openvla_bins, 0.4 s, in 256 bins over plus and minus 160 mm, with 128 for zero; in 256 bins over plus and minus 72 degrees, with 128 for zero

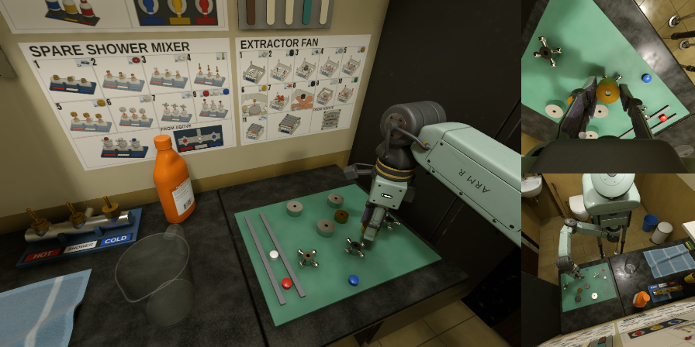R 252 119 514, 1 82 57, -46 51 -73, 36. Base. Head -13 34. Camera 488, 0 -83 -57

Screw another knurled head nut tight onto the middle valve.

59 100 116 129 104 112 54 128 128 128 128 128
